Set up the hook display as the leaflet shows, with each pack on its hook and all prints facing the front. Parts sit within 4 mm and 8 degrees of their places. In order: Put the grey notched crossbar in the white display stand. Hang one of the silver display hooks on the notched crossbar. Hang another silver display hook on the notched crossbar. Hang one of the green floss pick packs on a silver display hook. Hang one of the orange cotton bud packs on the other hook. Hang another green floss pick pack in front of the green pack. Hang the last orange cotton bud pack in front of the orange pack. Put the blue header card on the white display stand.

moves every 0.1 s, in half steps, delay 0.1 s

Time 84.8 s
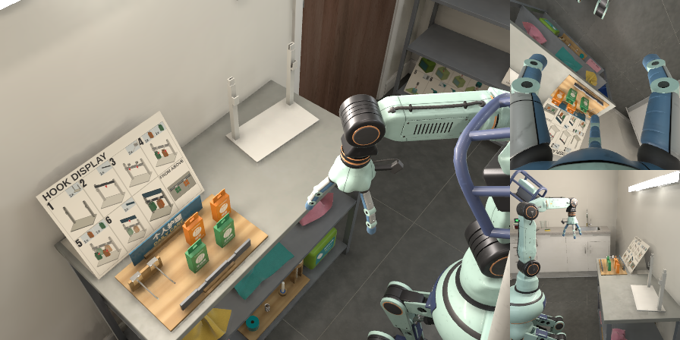C549 R546714419501600500453501412142t500418647i571541647m429541647e633661422

hold
R500496500
R500488500e502488498
R500476500e502474498
R500464500e501462496
R500454500e501460496
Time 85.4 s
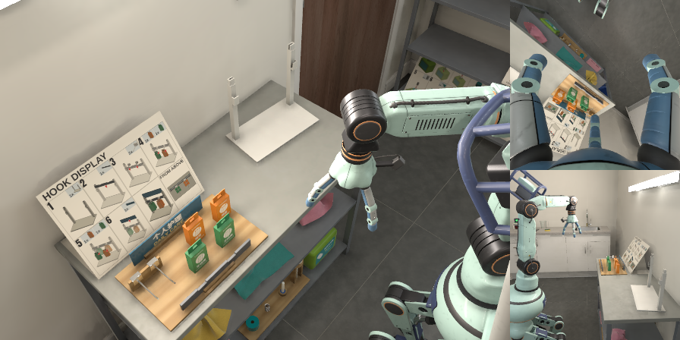C549 R547710419501600500453501412142t500418647i571541647m429541647e633659422

R500446500e499460496
R500450500e500460498
R498460500e500460498
R498462500e500460498
R500460500e500460498
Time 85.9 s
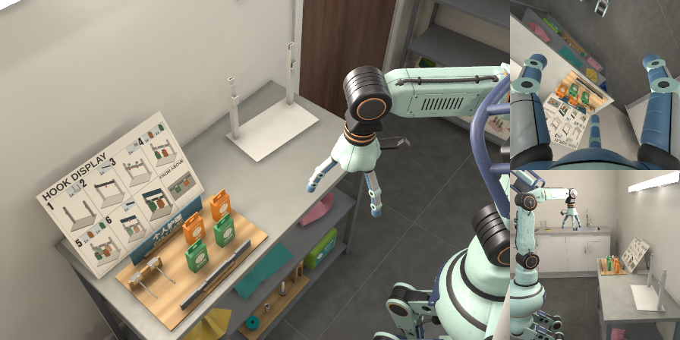C549 R546697419500600500453501412142t500418647i571541647m429541647e633648421

R500458500e502460498
R500456500e500458498
R498456500e502456500
R498456500e502456498
R500458500500500502500e502454500
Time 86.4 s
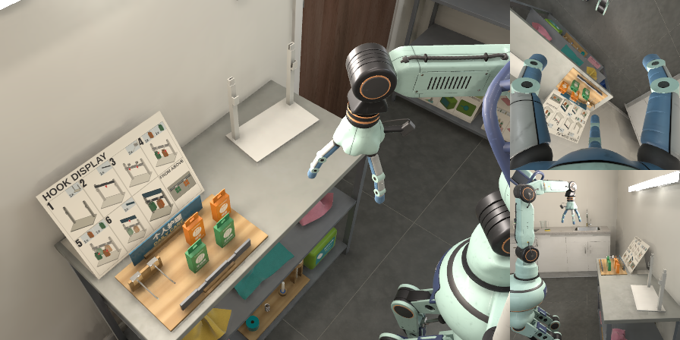C549 R546684419500600500453501412142t500418647i571541647m429541647e633634420

R500460500e504454499
R500458500e502454498
R500460500e500452498
R498468500e500454498
R500474500e499454496
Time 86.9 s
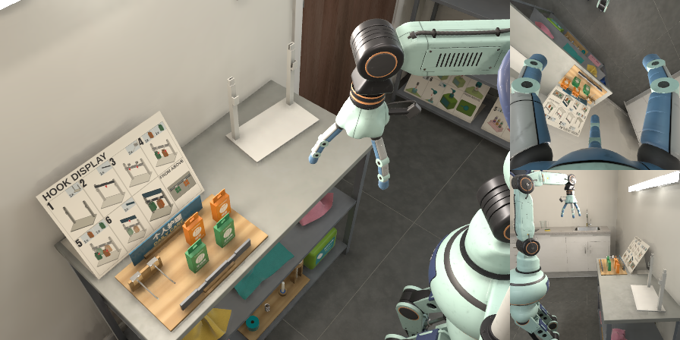C549 R546674419500600501453500412142t500418647i571541647m429541647e633624420

R500488500500500498500e500470498
hold
R502504500
hold
hold
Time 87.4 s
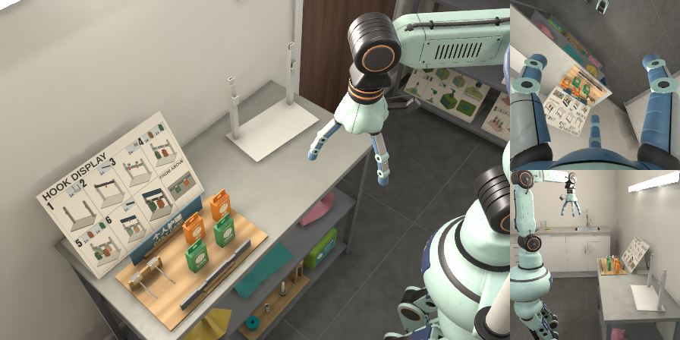C549 R546672419501600500453501412142t500418647i571541647m429541647e633617420

hold
B502500500
R500498500 B511501500
B524502500
B538503500
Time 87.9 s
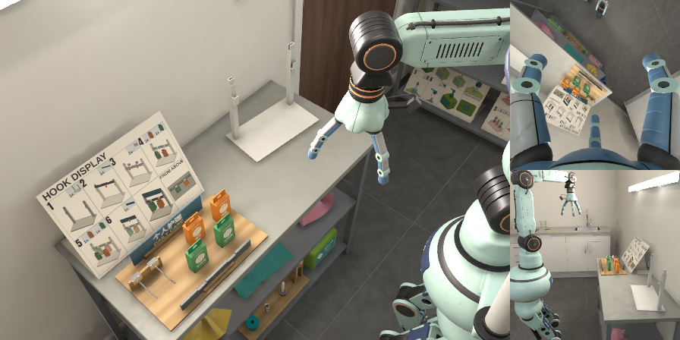C549 R545671419500600501453501412142t500418647i571541647m429541647e632618420

B549504500
B557505501
B560506501
B560506500
B557505500
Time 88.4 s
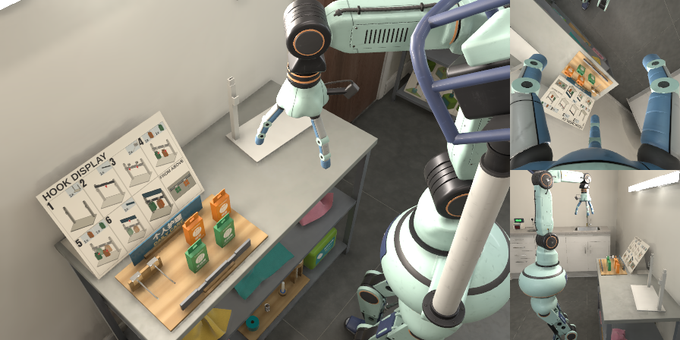C549 R517672431500600500453501412142t500418647i571541647m429541647e607617431

B550504500
B540503500
B527503500
B514502500
hold
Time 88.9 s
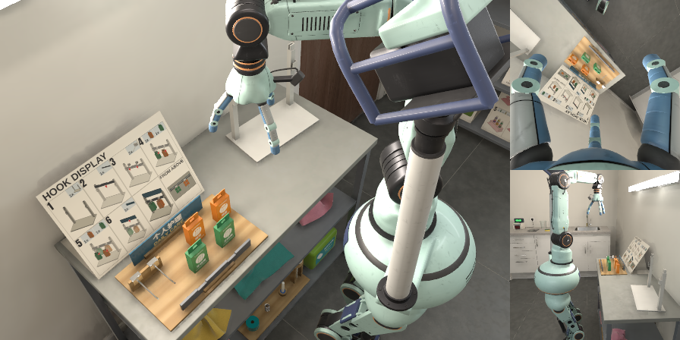C549 R495672440501600500453501412142t500418647i571541647m429541647e583617441

hold
hold
hold
hold
hold
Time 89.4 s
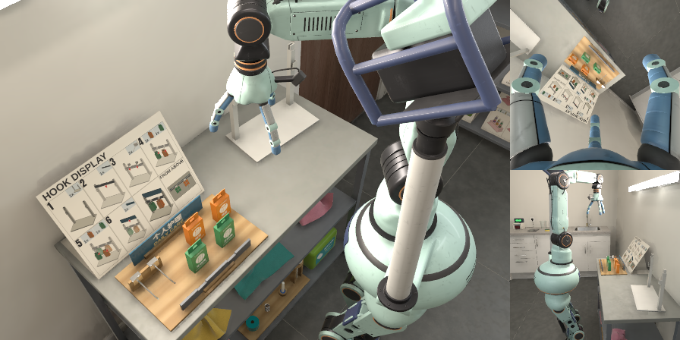C549 R496672439500600500453501412142t500418647i571541647m429541647e583618441

R502500500
hold
hold
R498504500
R491522496
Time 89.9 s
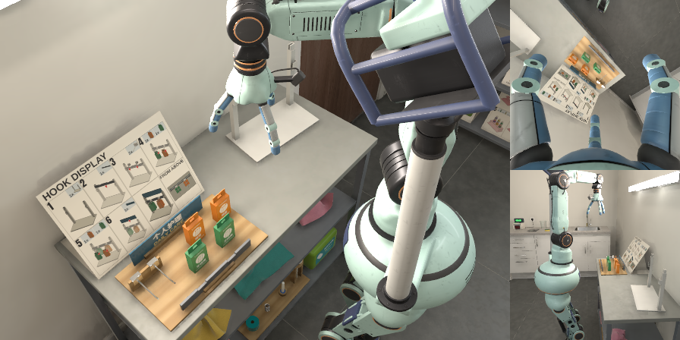C549 R496672440500600500453501412142t500418647i571541647m429541647e583617441

R484544493500502500500t500505500i495497500m505497500
R476568488500512500500t500512500i490494500m510494500
R471586487500524500500i490494500m510494500
R473588487500532500500t500510499i491495499m509495499
R477584488500536502500t500506500i491495500m509495500
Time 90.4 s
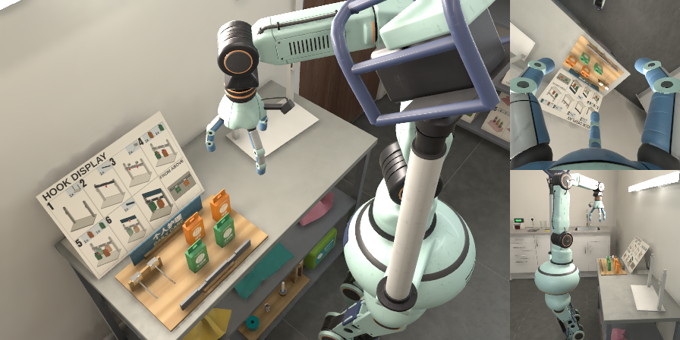C549 R491688437501600501443501418124t500429647i561535647m439535647e578618440

R479576487500536502500t500505500i490495500m510495500
R482570489498536502500t500505500i490494500m510494500
R482566491498536500500t500507500i490494500m510494500
R484560491500536500500t500508500i490494500m510494500
R484560491500538502500t500508500i490494500m510494500
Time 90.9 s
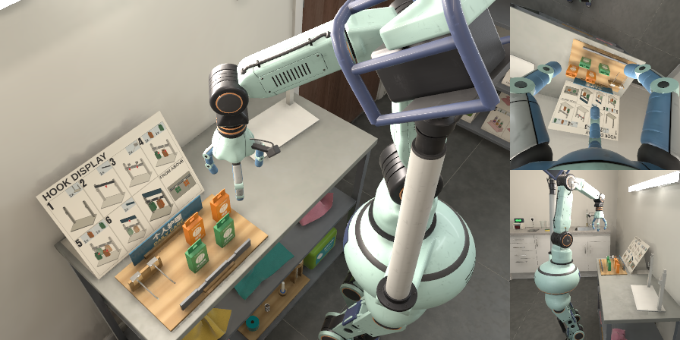C549 R486708434501600500418501442097t500439647i547527647m453527647e569619440

R484558491500536502500t500508500i490494500m510494500
R486558490500536500500t500508500i490494500m510494500
R486556490500536500500t500509500i489494500m511494500
R486556492498536502500t500511500i489494500m511494500
R486556492498536502500t500512500i489494500m511494500
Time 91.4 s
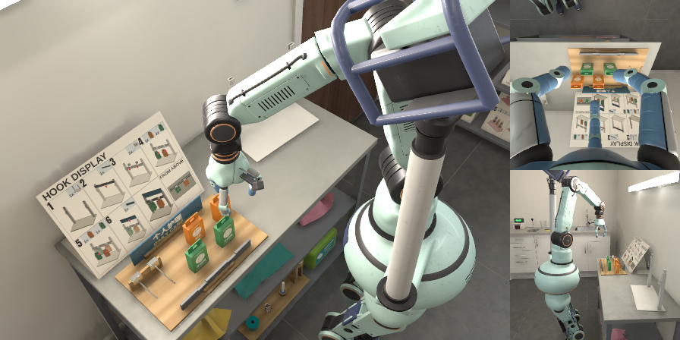C549 R482724431501600501404501473065t500452647i532518647m468518647e559621439

R486556492500536500500t500512500i490494500m510494500
R486554490500536500500t500512500i495497500m505497500
R484556491500538502500t500512500i496497500m504497500
R484556493500536502500t500512500
R486558492498536500500t500507497i488493495m512493495
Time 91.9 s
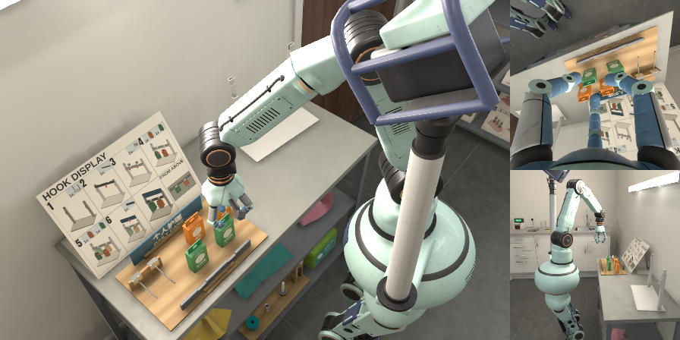C549 R478740429500600501400500508037t500471647i522512647m478512647e549625437

R486560492498536500500t500504500i499500500m501500500
R484562493500536502500
R482564493500536502500
R482568491500536500500
R482570493500536500500t500501500
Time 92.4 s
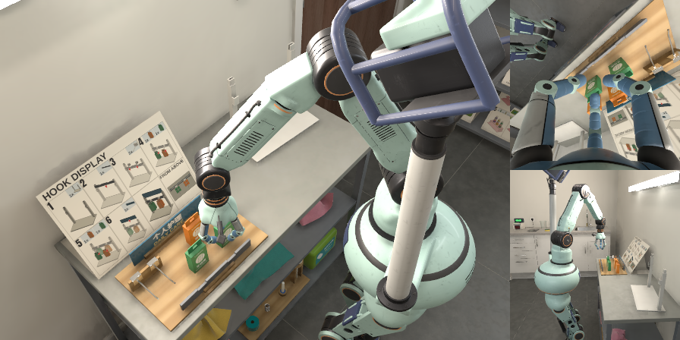C549 R474757427501600500409500542030t500476647i520511647m480511647e536631436

R481580493500536502500
R479588494500534502500
R479594494500526502500
R481590497498518502500
R488568500
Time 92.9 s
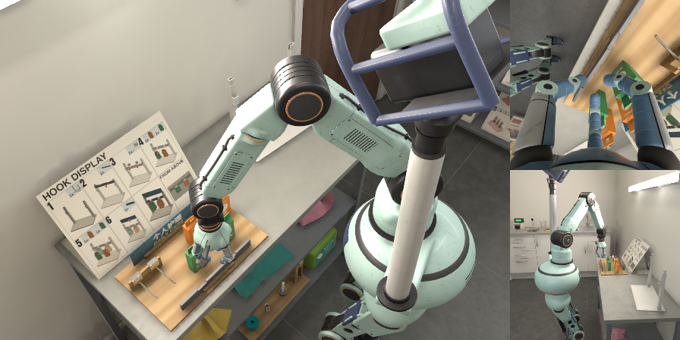C549 R468780425501600500425500566030t500477647i520512647m480512647e519644433

R492544501500502502500
R496522503
R500508500
R500502500
hold
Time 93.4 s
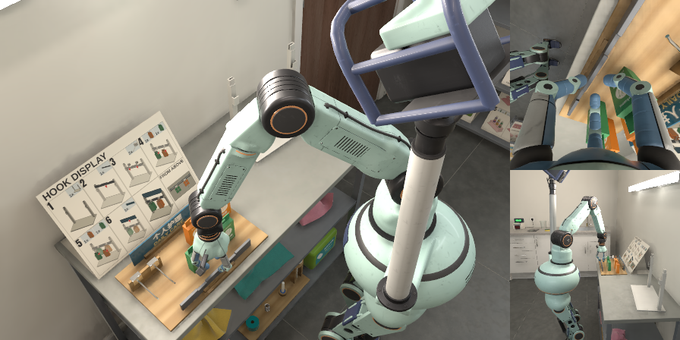C549 R467789426500600500427500568030t500477647i520512647m480512647e513652433

hold
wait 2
R500514498
R500528498t500501500i499499500m501499500
R500534498t500505498i494496497m506496497
R500534498t500501500i499499500m501499500
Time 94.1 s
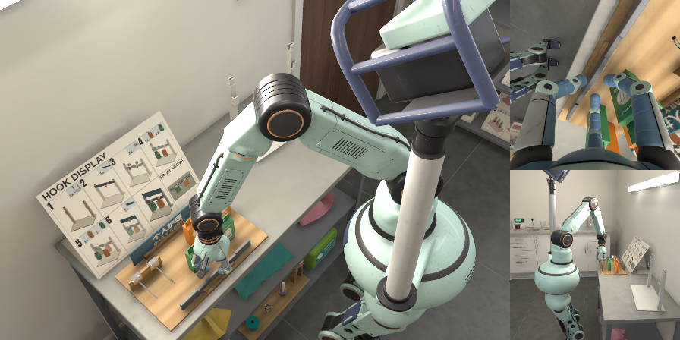C549 R467793425500600500427500568029t500478647i520511647m480511647e511654432

R500530500t500506498i492496497m508496497
R502524500t500498501i501501501m499501501
R500512500t500505498i494496497m506496497
Rt500498501i503501501m497501501
hold
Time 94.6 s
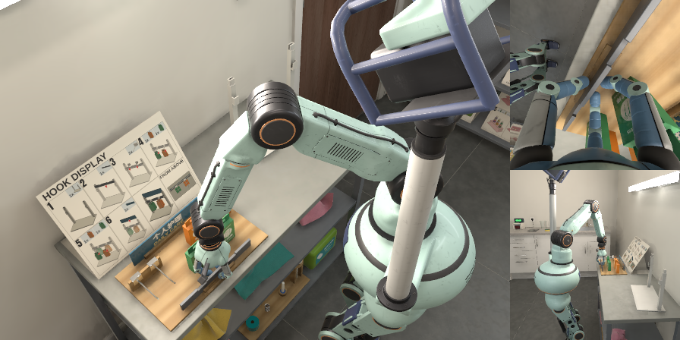C549 R467799425500600500427500568018t500482645i514508645m486508645e507659432

Rt500502501i499500502m501500502
Ri498499501m502499501
hold
Rt500504500i496498500m504498500
Rt500504500i496498500m504498500
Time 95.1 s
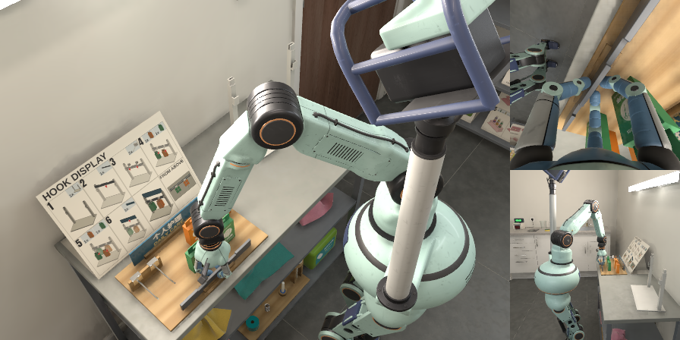C549 R467799425500600500427500568016t500484646i514508646m486508646e507659432

Ri496498500m504498500
Rt500499500i501500500m505497500
Rm505496500
Rm505496500
Rm506496499
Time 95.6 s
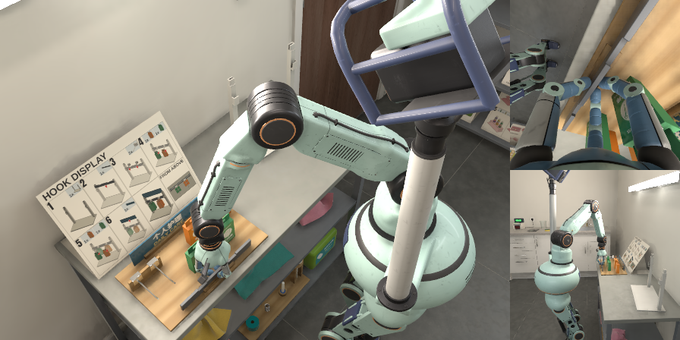C549 R467799425500600500427500568012t500484647i513508647m491506648e508659432

Rt500504499i495497498m505496497
Rt500510496i488493494m512492492
Rt500515493i482489489m517488486
Rt500515492i484490490m517488487
R500500500t500515492i485490490m516488487
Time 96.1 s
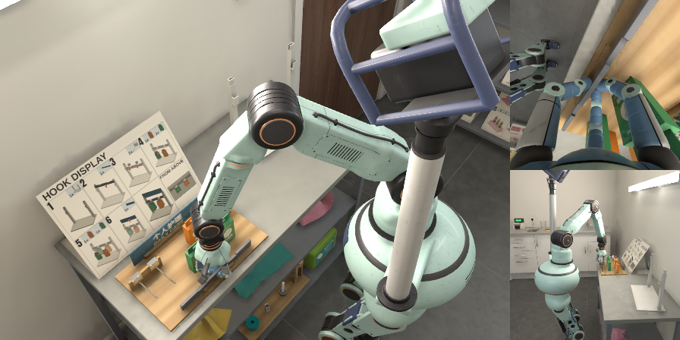C549 R467799425500600500427500568004t500486646i508505645m496505646e507659432

hold
hold
R500480502
R505458505
R516438522
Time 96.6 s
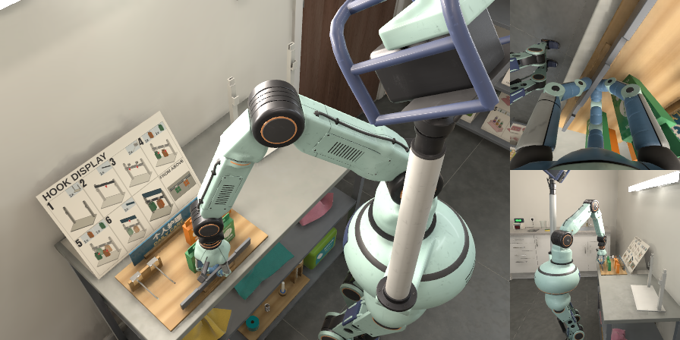C549 R467796425500600500427500568003t500486646i507505645m496505646e508658432

R525428540
R535432559500502498500
R541436570
R544444575500502498500
R545448581500502500500
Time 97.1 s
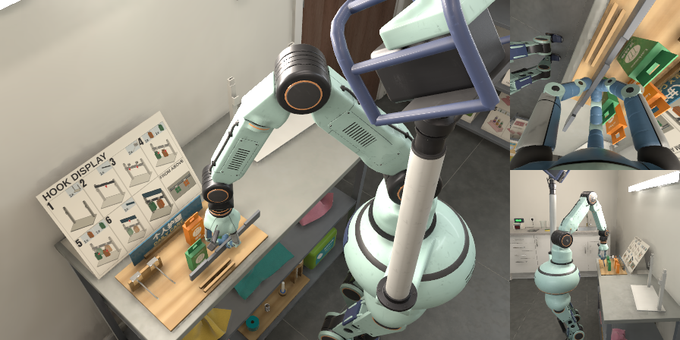C549 R477777441500600500427500569003t500486646i507505645m496505646e524640442

R544454586
R544456588502502498500
R544458588502504498500
R543462590
R541464592502504500500
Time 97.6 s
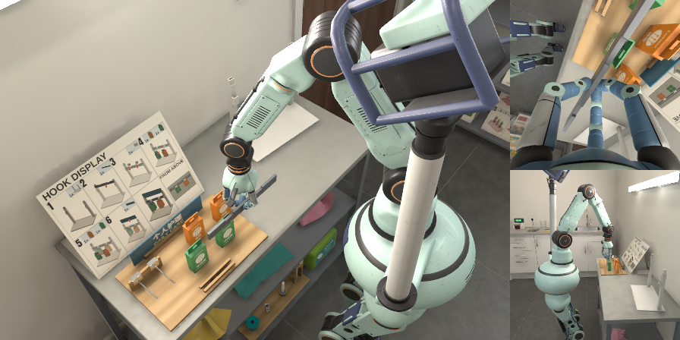C549 R488766462500600499429500570003t500486646i507505645m496505646e535633450

R541468592
R539470593502502498500
R540470597502504498500
R538472597
R536474597502502500500
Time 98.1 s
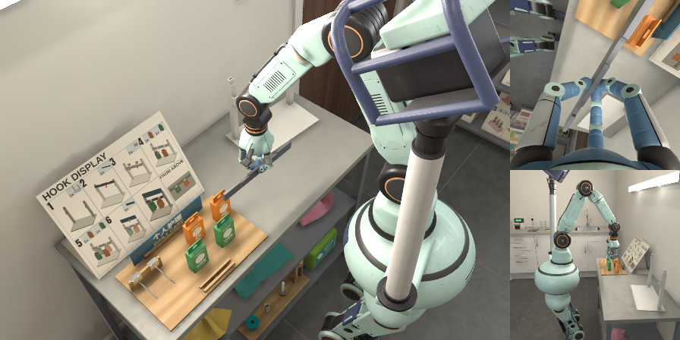C549 R499758487500600499431500573003t500486646i507505645m496505646e546628458

R534474600502504500500
R534476600
R532478600502502498500
R530478600502502498500
R529478603502504500500
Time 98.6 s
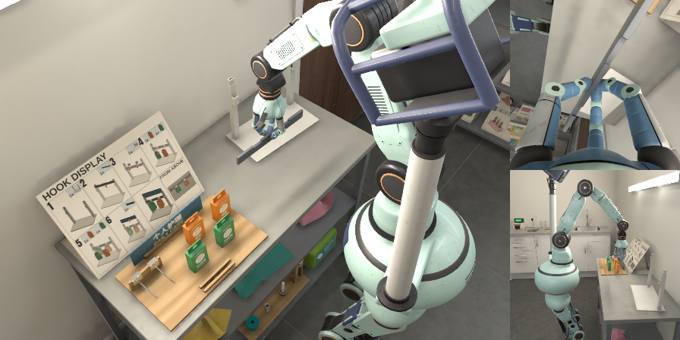C549 R508751514500600499433500574003t500486646i507505645m496505646e552629466

R529480603
R526482601
R522482602502502500500
R519482604
R514484603500502498500
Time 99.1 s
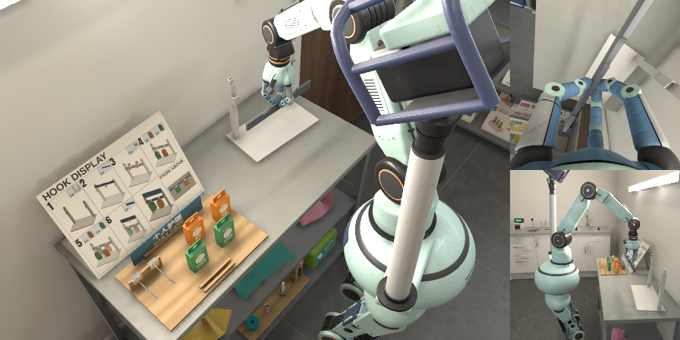C549 R515746541500600500435500576003t500486646i507505645m496505646e553633478

R508486600
R500490589502500500500
R492496567
R489500541
R491500520
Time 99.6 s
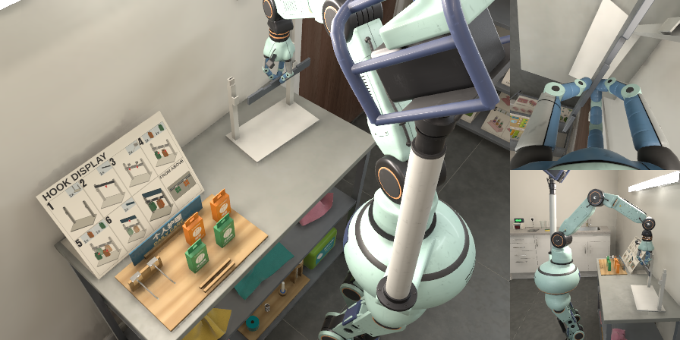C549 R516744564500600499435501576003t500486646i507505645m496505646e552644493

hold
R498500502
hold
hold
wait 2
R490500512500502498500
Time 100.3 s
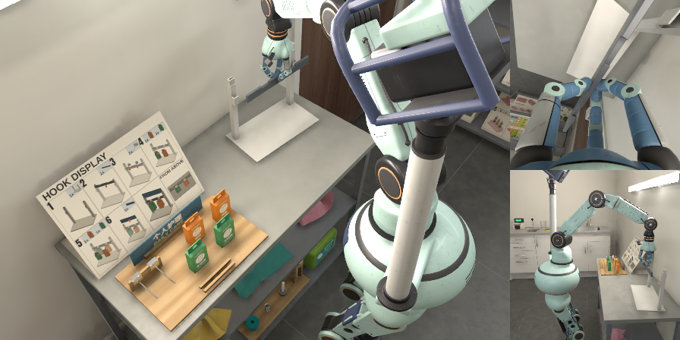C549 R515744566500600500435500576003t500486646i507505645m496505646e551646495

R476502527499504494500
R466506537496504491500
R462506539496502491500
R470506534499502494500
R478504524499502496500
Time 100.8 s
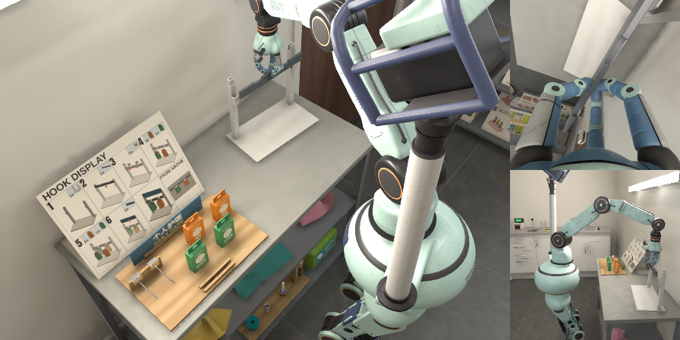C549 R509745573506600498437506577003t500486646i507505645m496505646e545656502

R485502517
R490502512
R495500507
hold
hold
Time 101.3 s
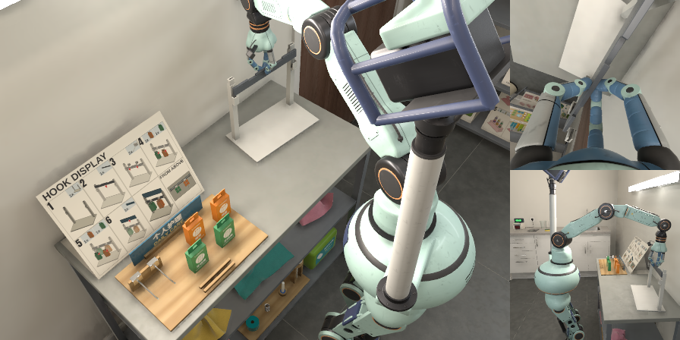C549 R505746578508600497438507578003t500486646i507505644m496505645e542664505

hold
R500504500
R500508500
R498512500
R498510500
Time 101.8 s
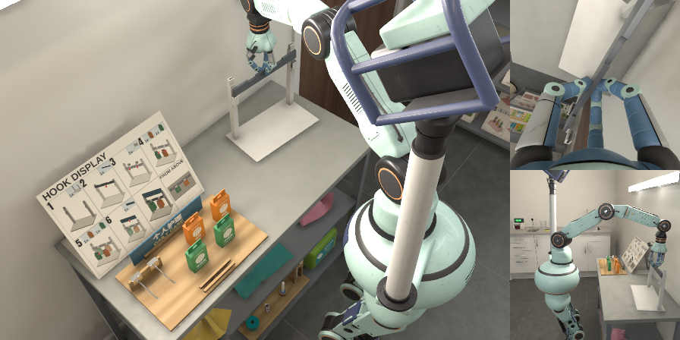C549 R505747578508600497438507578003t500486646i507505644m496505645e542664506

R495508497
R495508497
R496508499498500502500
R500510500
R500510500498500502500
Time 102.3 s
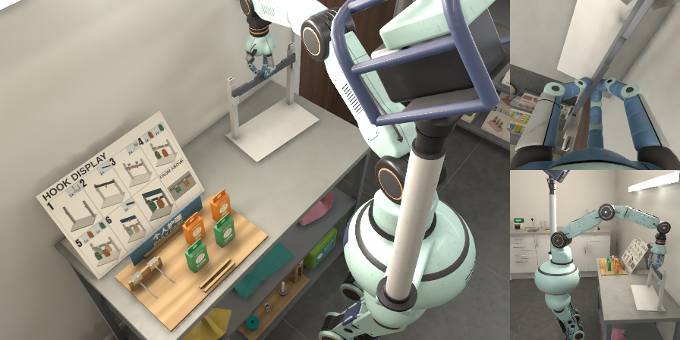C549 R505750577507600497438507578003t500486646i507505644m496505646e542665506

R500510502496500503500
R500510502497500505500
R502512502
R502510502498500502500
R500510500
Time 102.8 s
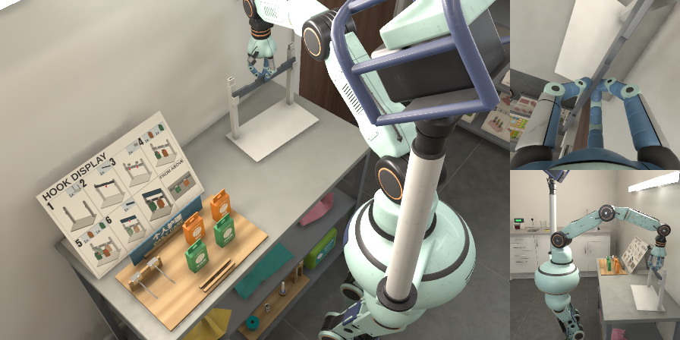C549 R505753577504600495438507578003t500486646i507505644m496505645e542666507

R500512500
R500512500
R502508500
hold
Rt500515492
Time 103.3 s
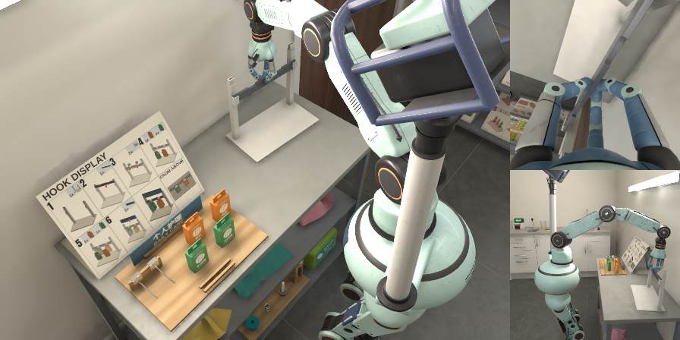C549 R505755577504600494438507578003t500486646i507505644m496505645e542667508

R500502500
hold
hold
Rt500511495i490493494m511491492
R500500500t500503499i497498498m503497498
Rt500499500i501501500m499501500
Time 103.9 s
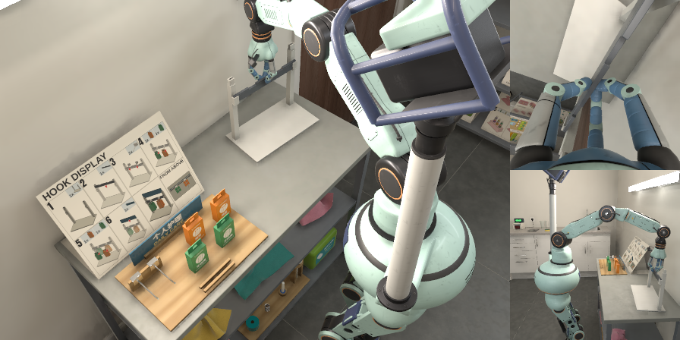C549 R505755577504600494438507578003t500486646i507505645m496505646e542667508

Rt500497500i503502500m497502500
Rt500495500i505502500m494503500
Rt500489499i509504501m487506500
Rt500492500i509504502m486505501
Rt500497500m490504501
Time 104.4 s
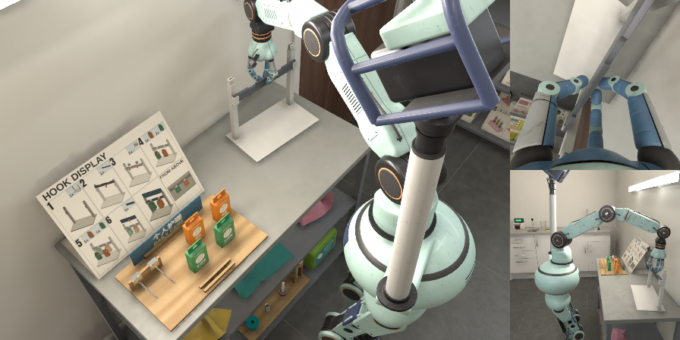C549 R505755577504600494438507578020t500477646i514508645m488509646e542667508

R500496500i504502501m495501501
R500476498
R499454494t500499500i503502500m497501500
R493442473m498501500
R486442446500498500500
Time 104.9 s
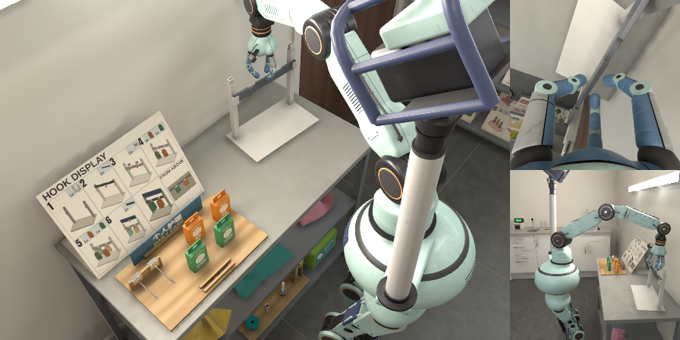C549 R505749576504600494438507578031t500476647i520511647m480512647e543664507

R476452421500494500500
R467464406500490500500
R460480402498484500500
R456492402498482502500
R452502401498480502500
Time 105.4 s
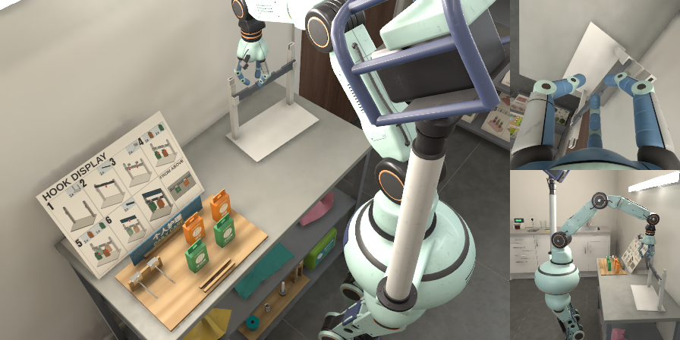C549 R496739553504600495430506571033t500475647i521512647m479512647e543648492

R450506401498478502500
R446512404498476502500
R447516406500474502500
R445520406500472502500
R445522408498472502500
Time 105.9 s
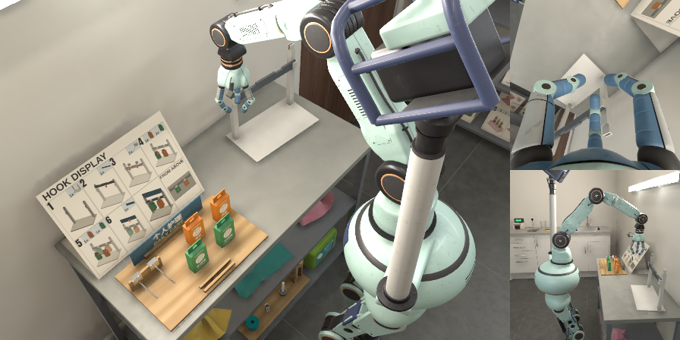C549 R482742527503600496416504554033t500475647i521512647m479512647e539641478

R445524406498472502500
R445526408500472502500
R445528408500470502500
R445530408498470502500
R443530411499470504500
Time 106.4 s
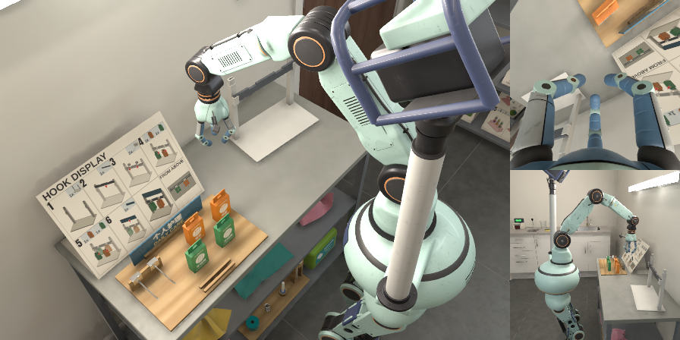C549 R467749502503600497404503529033t500475647i521512647m479512647e531641468

R443530411501470504500
R445532410500472502500
R445532410500472502500
R445534410500472502500
R446534412500474502500
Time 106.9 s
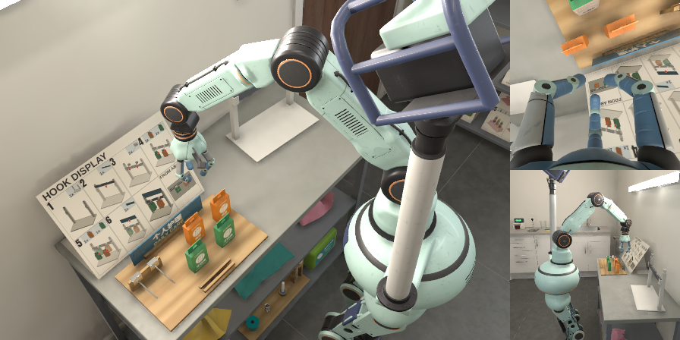C549 R451758478502600499400502502033t500475647i521512647m479512647e521646458

R445536410500474502500
R447536410500476502500
R447536410500478502500
R447538410500480502500
R450540412498484502500
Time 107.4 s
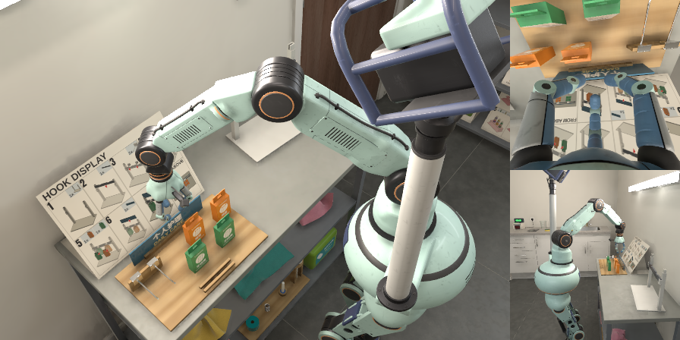C549 R437767453501600500402501479033t500475647i521512647m479512647e510656448

R452542413498486502500
R455546417
R460550426500496502500
R475544450
R487536474
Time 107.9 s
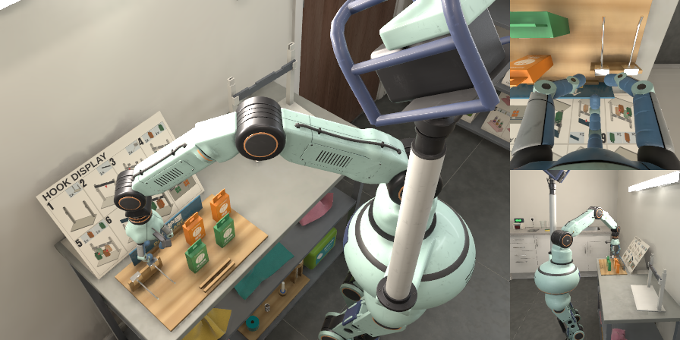C549 R425780431501600500404501471033t500475647i521512647m479512647e500671436

R496520491
R500510498
hold
hold
hold
hold
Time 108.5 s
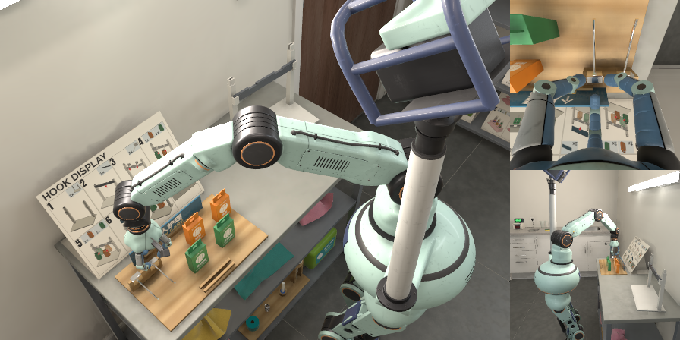C549 R424784429500600500404500471033t500475647i521512647m479512647e498676434

hold
R502520500t500502499i498499499m503498499
R502540502t500505498i493496497m507496497
R500546502t500501499i498499499m502499499
R500540500t500503499i496497498m504497498
R500524500t500505498i494496497m507496497
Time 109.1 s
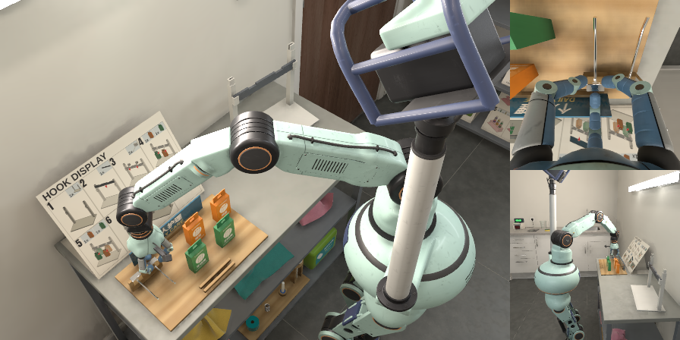C549 R424791429500600500404500471025t500478645i517510645m483510645e497680434

R500506500t500507498i492495497m508495497
Rm507496497
Rt500501500i498501500m503498499
Rm504497498
hold
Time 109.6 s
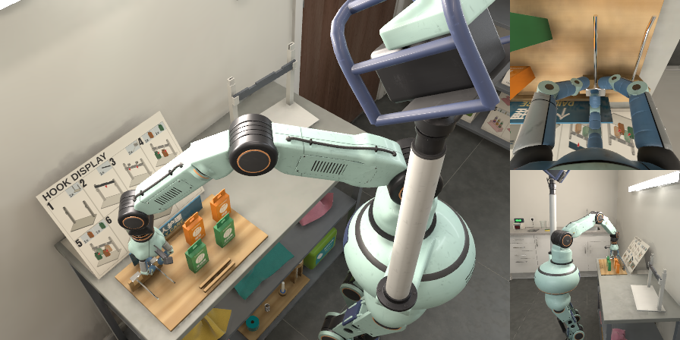C549 R424793429500600500404500471018t500482644i514506643m484509645e496682434

Rt500502500i498501500m505496498
Ri497501500
hold
Rm506496497
R500498500
R500480500i497502499
R500460500t500502499
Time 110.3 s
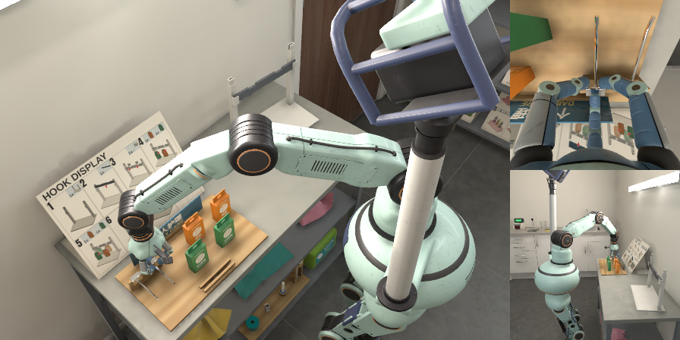C549 R424793429500600500404500471018t500482645i514507644m484509645e496681434

R503444504
R508438511
R520430531
R532428553
R541436570m506495497
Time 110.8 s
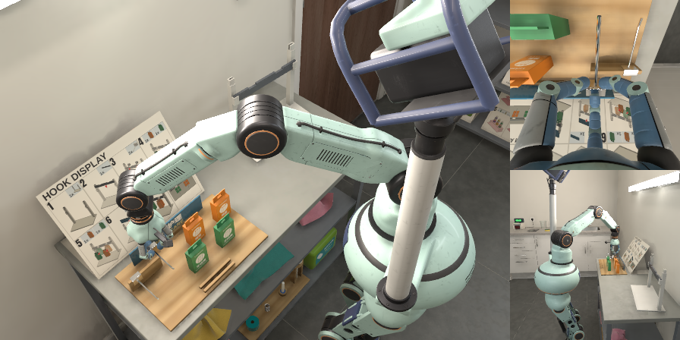C549 R427776434500600500404500471018t500482645i514507644m484509645e501670436

R547442579500502500500t500503499i496501499m507495497
R549450583i495500499m508494496
R552454584502502498500t500504498i494500498m509494495
R552460586502502498500
R552464588502502500500
